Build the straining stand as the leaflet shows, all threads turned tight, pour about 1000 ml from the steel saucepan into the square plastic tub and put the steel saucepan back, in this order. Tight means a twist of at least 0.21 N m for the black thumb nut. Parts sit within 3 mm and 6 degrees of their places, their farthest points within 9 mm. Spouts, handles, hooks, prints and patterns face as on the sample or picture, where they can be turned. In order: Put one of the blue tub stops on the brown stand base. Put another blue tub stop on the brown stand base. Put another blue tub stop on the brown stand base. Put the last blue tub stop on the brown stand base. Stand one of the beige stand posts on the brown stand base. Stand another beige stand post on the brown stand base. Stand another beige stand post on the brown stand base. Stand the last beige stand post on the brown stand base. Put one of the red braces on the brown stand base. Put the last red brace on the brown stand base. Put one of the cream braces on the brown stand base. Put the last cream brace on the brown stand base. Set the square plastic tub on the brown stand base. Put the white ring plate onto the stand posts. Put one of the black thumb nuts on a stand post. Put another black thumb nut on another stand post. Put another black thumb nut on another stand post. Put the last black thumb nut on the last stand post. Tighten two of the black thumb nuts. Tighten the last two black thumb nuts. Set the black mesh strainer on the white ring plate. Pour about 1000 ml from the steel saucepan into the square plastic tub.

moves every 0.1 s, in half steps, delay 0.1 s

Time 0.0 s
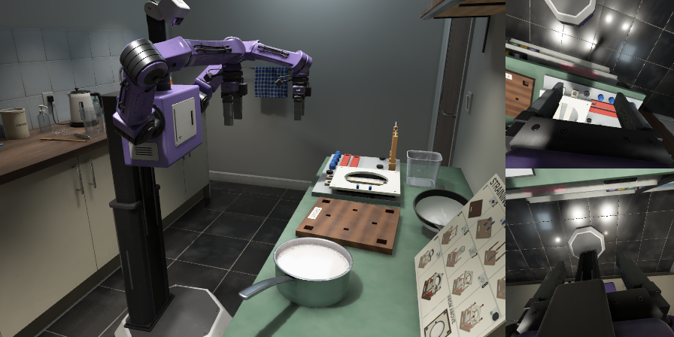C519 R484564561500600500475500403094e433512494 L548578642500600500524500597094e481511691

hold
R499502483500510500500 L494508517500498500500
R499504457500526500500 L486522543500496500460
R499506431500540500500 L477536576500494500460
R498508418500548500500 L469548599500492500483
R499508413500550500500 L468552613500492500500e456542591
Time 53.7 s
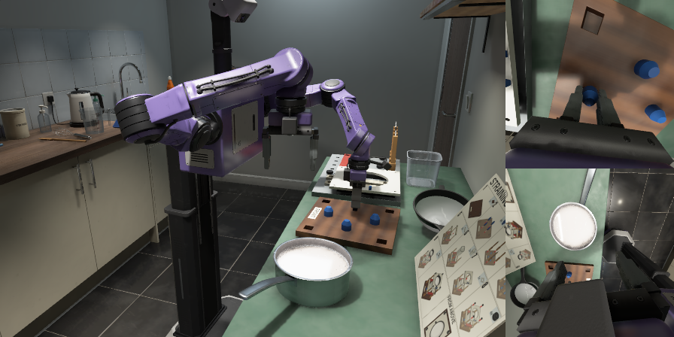C519 R520571461500600500401500515094e440538451 L585634544500600500473500404028e578551622

hold
L500510500
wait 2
L500514500
L500522500
L500528500
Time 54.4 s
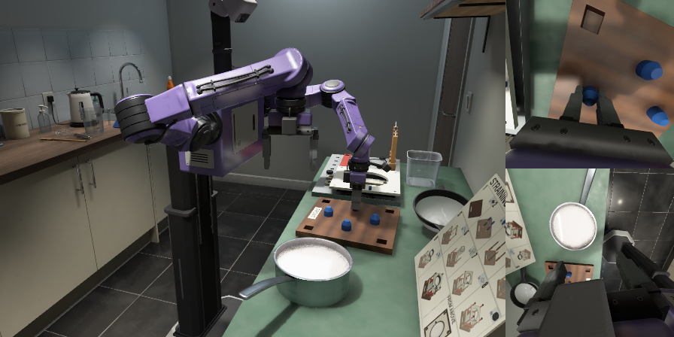C519 R520571461500600500401500515094e440538451 L585635544500600500473500404028e578551622

L500528500
L500524500
hold
hold
hold
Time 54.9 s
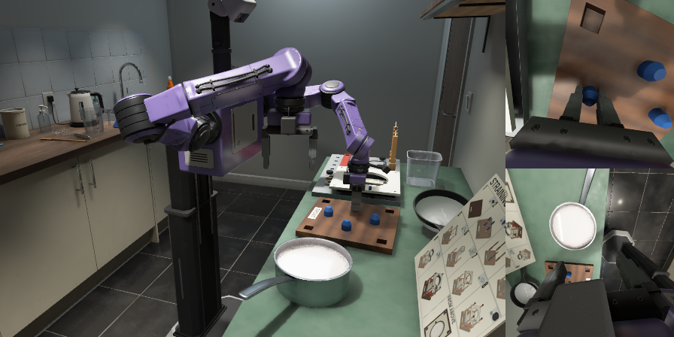C519 R520571461500600500401500515094e440538451 L585637544500600500473500404028e578552622

L500514500
L500504500502502501520
L500502500
hold
hold
L499492502e501504506
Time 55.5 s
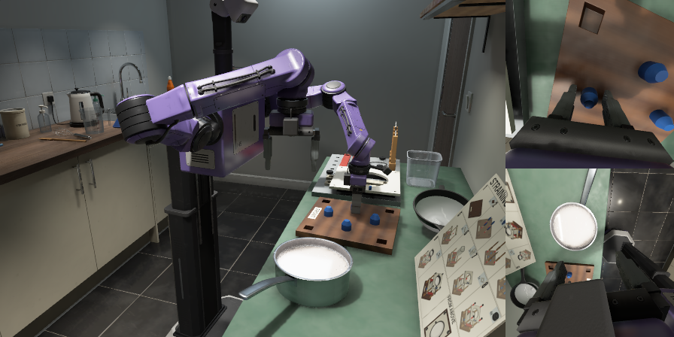C519 R521571460500600500401500515094e440538451 L585637544500600501472501404048e578552621

L499468502
L503444502500498500500
L512430515500492500500
L523432531503484499500
L540442559504472498500e496468550
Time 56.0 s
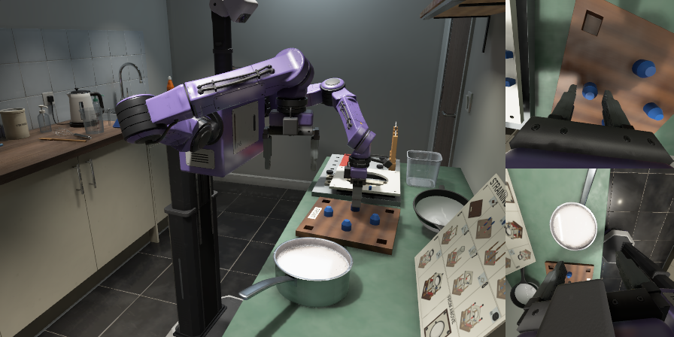C519 R521571461500600500401500515094e440538451 L585630544500600501473500404048e578548623

L555452578507462497497e494470561
L566458593507456497500e493474569
L570460595508454495500e490474567
L569460597508454495500
L569460597509454494500
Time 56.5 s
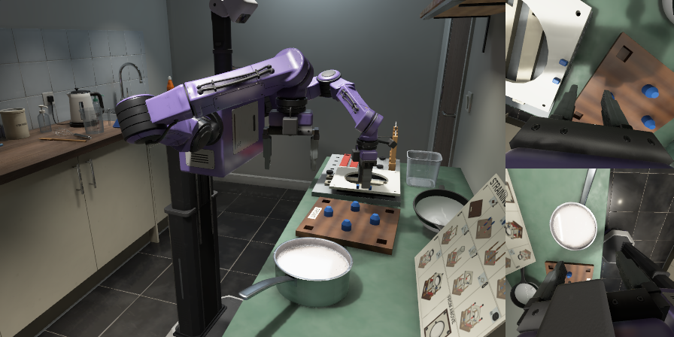C519 R521571461500600500401500515094e440539451 L596619559501600504498504400045e576542636

L569458597508454495500
L570458595507454493500
L570458595507452493500e484486551
L570458595507454493500
L569458597507454493500
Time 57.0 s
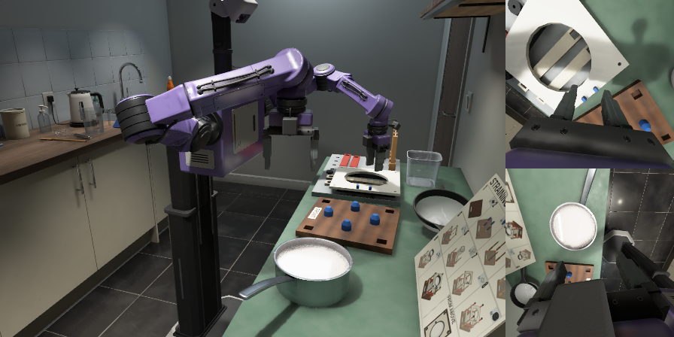C519 R520571461500600500401500515094e440539451 L610611579503599509531508405045e573537648

L569460597505454492500
L569460597506454490500
L569460597506454490500e486494529
L569460597506454490500
L569458597505454489500
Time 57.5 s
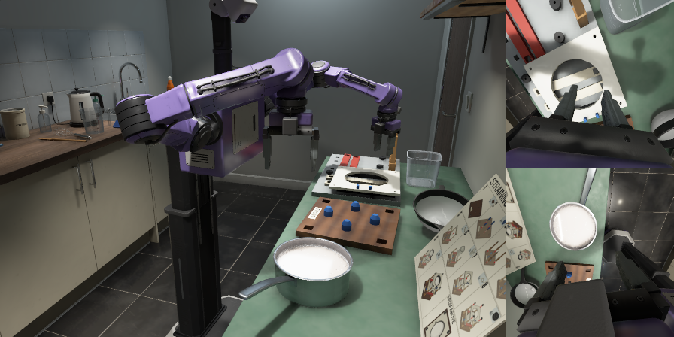C519 R520571461500600500401500515094e440539451 L624603599505599515560509421045e570535656

L568460598505454489500
L566458597506454487500
L565460599506454487500e497498508
L564460596506454487500
L560466591505458489500
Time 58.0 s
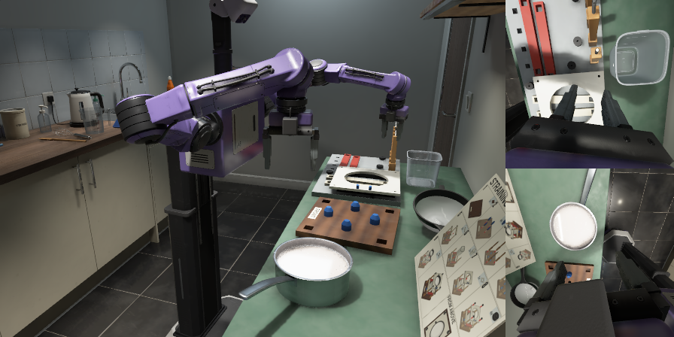C519 R520571461500600500401500515094e440539451 L638594619507598520583505445045e568534659

L552472578505464489500
L535480553503478492500
hold
hold
hold
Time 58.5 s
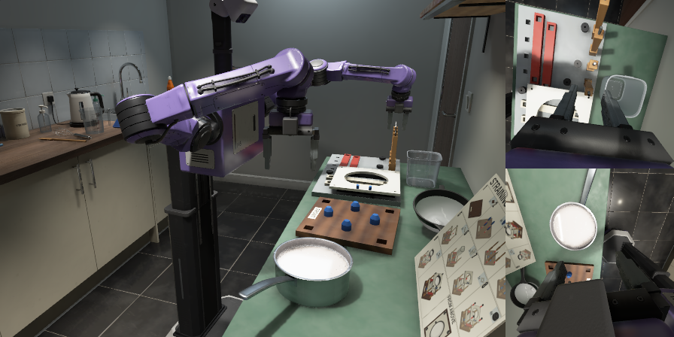C519 R521571461500600500401500515094e440539451 L647589633508597524594501465045e568534658

hold
hold
L500524500500498500500
L499546502
L499566502
L499570502
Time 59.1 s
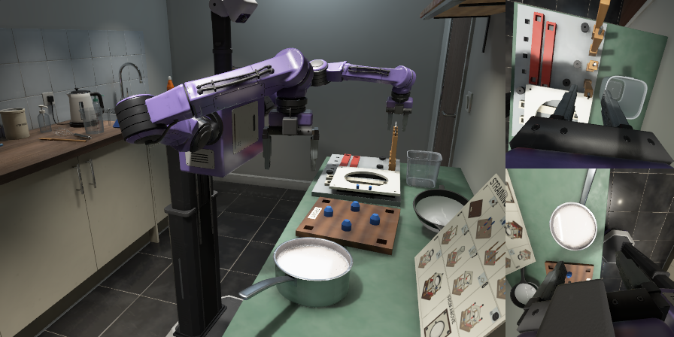C519 R520571461500600500401500515094e440538451 L647590633508597524594501466045e568535659

L500570500e506530509
L500566500
L500564500
L498558499
L500540500
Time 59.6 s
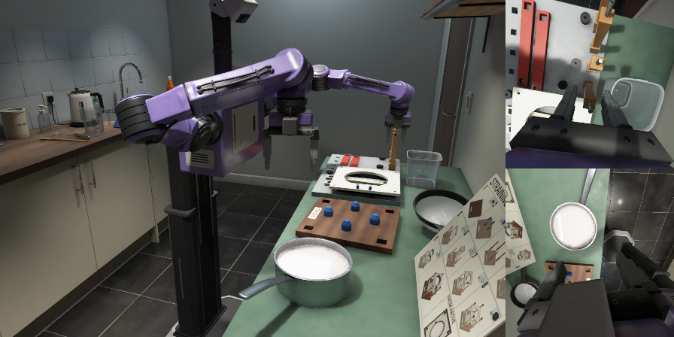C519 R520571461500600500401500515094e440539451 L647605634508597524594501466045e570540660

L500522500
hold
hold
hold
L498500499501500498460
L500500500501500498460
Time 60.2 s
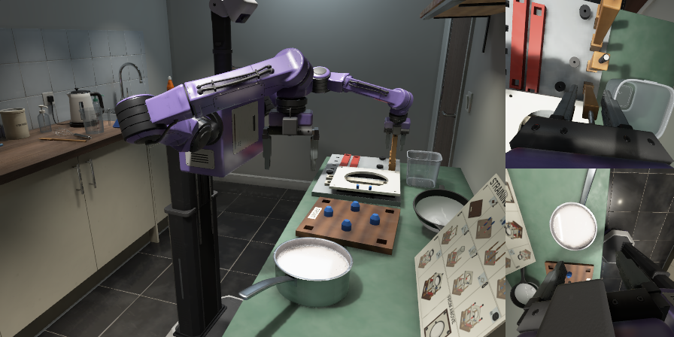C519 R520571461500600500401500515094e440539451 L647611634508597524594501466045e570541660

L500500500500500500460
hold
hold
L500500500500500500475
hold
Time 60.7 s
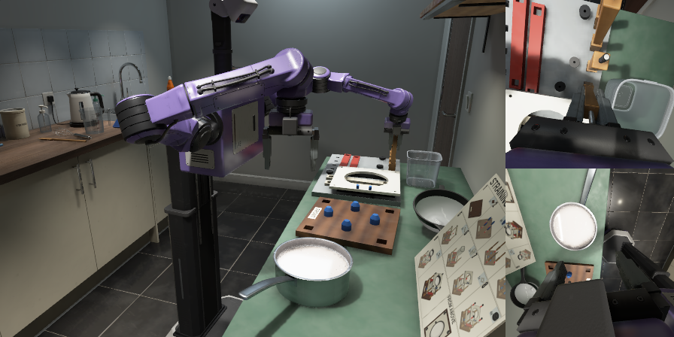C519 R520571461500600500401500515094e440539451 L647611634508597524594500466022e570541660

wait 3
L500472500
L498444496500502500500
L492418478497512501500
L483412456498522503500
L472422425497534505500
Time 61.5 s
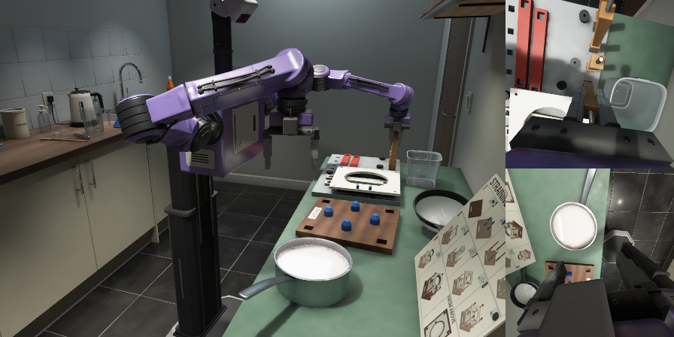C519 R521571461500600500401500515094e440539451 L647604633509597524594500465021e569539660

L463438398497542505500e497476482
L456460379495546504500
L453478370495546504500
L451490366495546504500
L452496364495544504500e513488451
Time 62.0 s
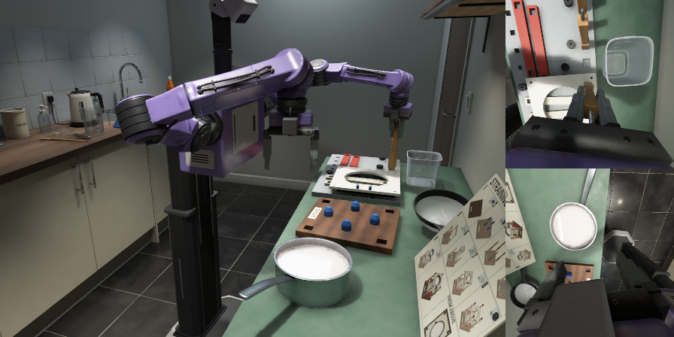C519 R521571461500600500401500515094e440539451 L640592613512598518580501440021e569533656

L450502363495544504500e515494448
L452504364496544502500e516498441
L453506363496544502500e515498436
L453506363497542501500e512500429
L453506363497542501500e511502424
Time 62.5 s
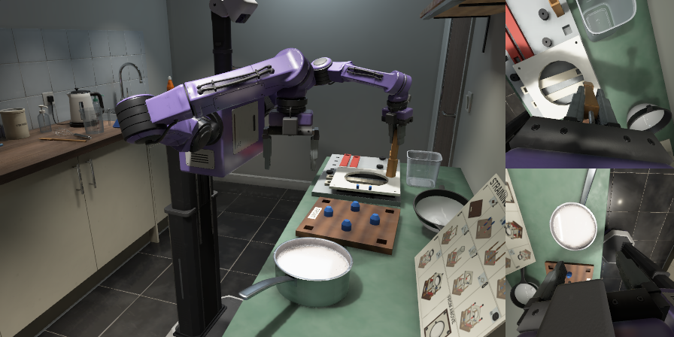C519 R521571461500600500401500515094e440539451 L630592585515598512557501418021e571532645

L450508363497542501500e508504422
L452508364496542500500e506506421
L452508364497542498500e503510414
L453508363497542498500
L453508363498542496500
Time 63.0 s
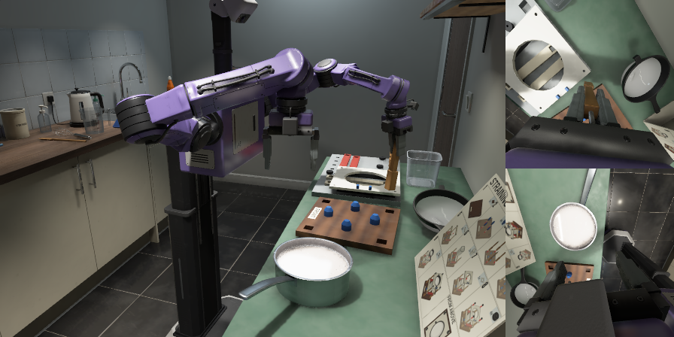C519 R521571461500600500401500515094e440539451 L621594557517598505531500405021e573532628

L452508364498542496500
L450508363498542496500e485524402
L448510367498542496500
L445512367498542496500
L443516371499542494500
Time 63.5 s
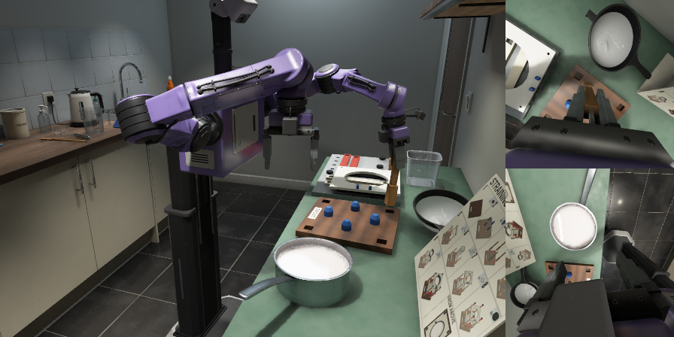C519 R520571461500600500401500515094e440538451 L611596529519598499501499400021e571536608

L437522372499542494500
L434526374498542492500e451542402
L432528380498542492500
L438528393498538492500
L448524412499530494500
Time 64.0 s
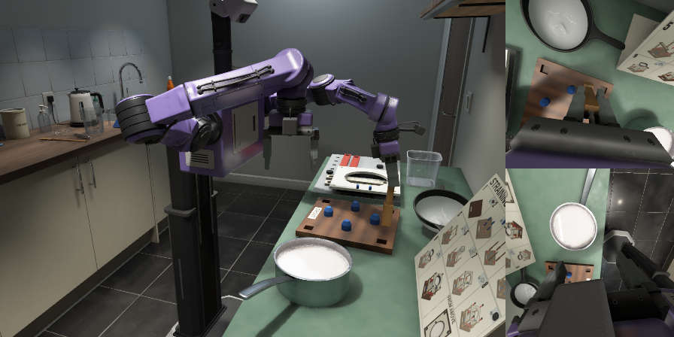C519 R520571461500600500401500515094e440539451 L598600502522597493471499404021e562544587

L466516442499520494500
L483508470499510497500
hold
hold
hold
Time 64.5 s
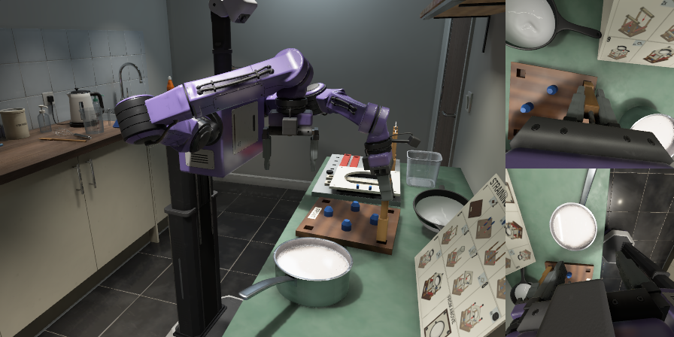C519 R520571460500600500401500515094e440539451 L591604490523597489458500409021e554549577

hold
L501504503
L502508504
L504516505
L502520504
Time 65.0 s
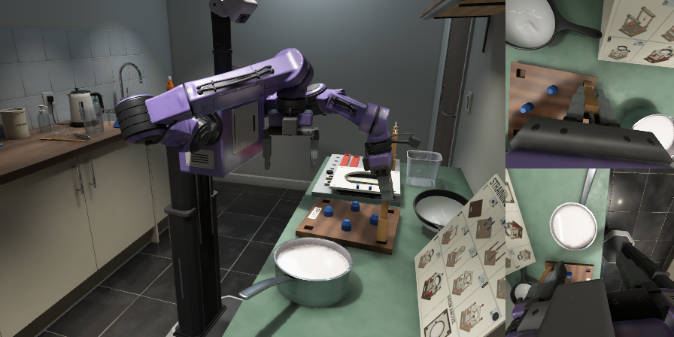C519 R520571460500600500401500515094e440539451 L591604491523597489458500409021e554549577

L501524503
L500522500
L500518500
L500516500
hold
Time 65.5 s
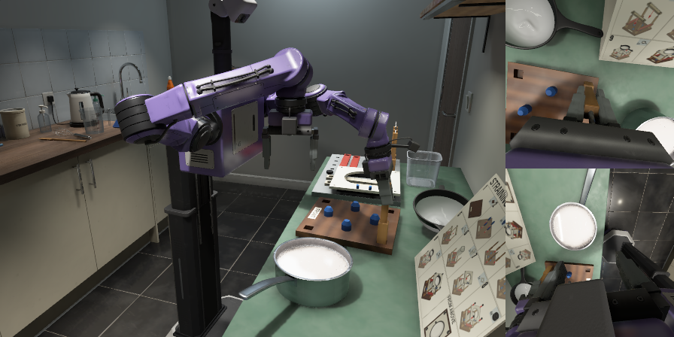C519 R520571461500600500401500515094e440539451 L592607491524596489458500409021e555550577

hold
hold
hold
L500518500
L502526501
L503532499
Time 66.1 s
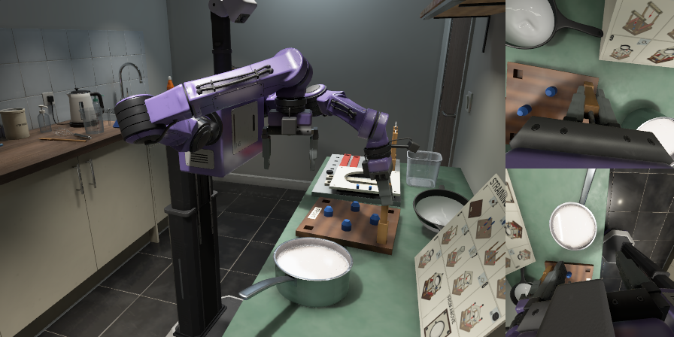C519 R520571461500600500401500515094e440539451 L591608491524596489458500409021e555550577

L503534499
L503530499
hold
hold
L500510500
L500502500502500501525
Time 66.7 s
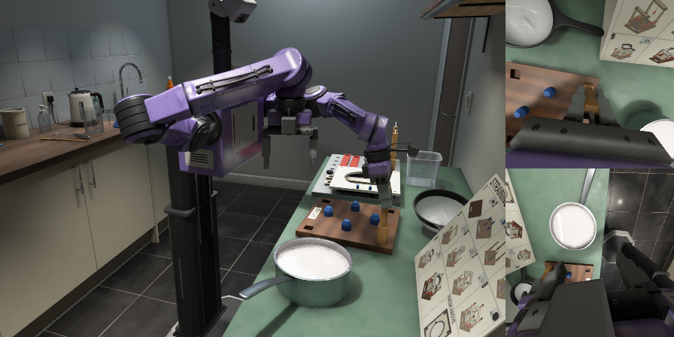C519 R520571461500600500401500515094e440539451 L592610491524596489458500409021e555551577

L499500502
hold
hold
L499490502
L500466500
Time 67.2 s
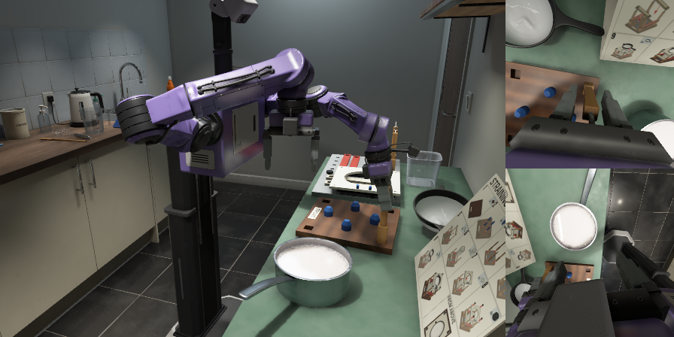C519 R521571460500600500401500515094e440539451 L592610491524597489458500409046e555551577

L501434498
L500400500e489466498
L500382504
L503392518499494502500
L514414537498488503500
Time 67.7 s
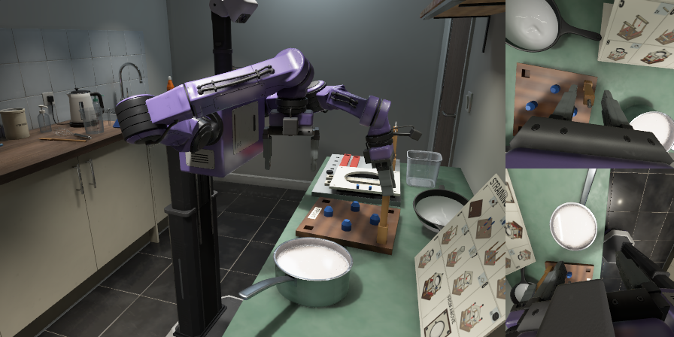C519 R521571460500600500401500515094e440538451 L592597491523597489458500409046e553546577

L528440571497478505500
L540460600496470507500
L549476624494464510500e576454625
L551486635495460511500e566464630
L551494640495458511500e558476628
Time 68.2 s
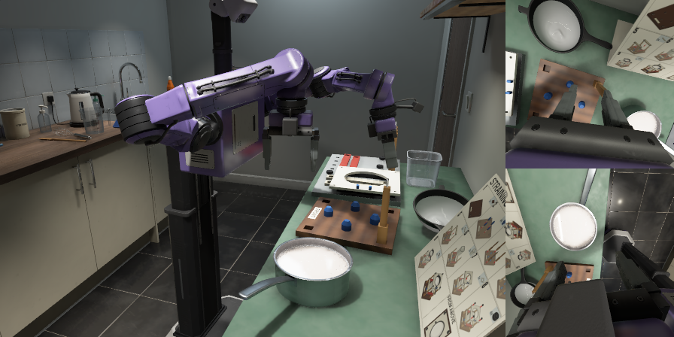C519 R521571460500600500401500515094e440539451 L597583505522597490472496404046e562535591

L552498638495458511500
L553504636495458511500
L554506637497458512500
L554508637498458511500
L553508639498458511500e512500607
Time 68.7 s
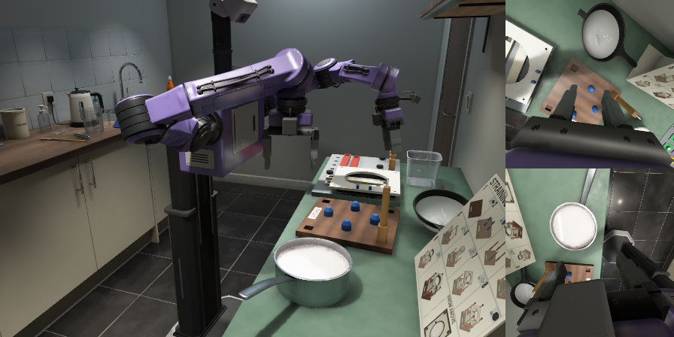C519 R520571461500600500401500515094e440539451 L607583533518598491501491400046e571531617

L554508637498460511500e508506603
L554508637498460511500e504512600
L556510638499460509500e498510592
L554510637499458509500e493512588
L554508637499458509500e490514582
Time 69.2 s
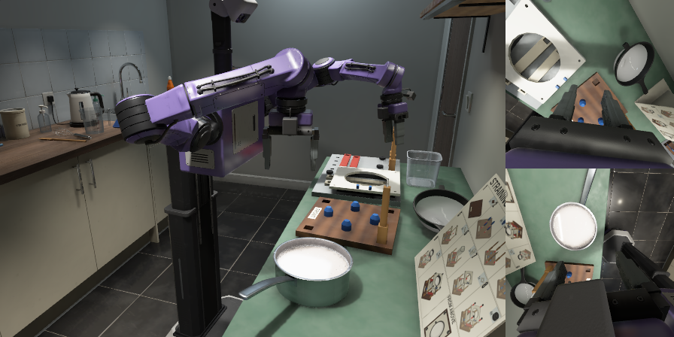C519 R520571461500600500401500515094e440538451 L617584558513599493527490404046e572531639

L554508634499458509500
L555506636500460507500
L554508634500460507500
L554508637500460507500
L554508634500458507500e487520549
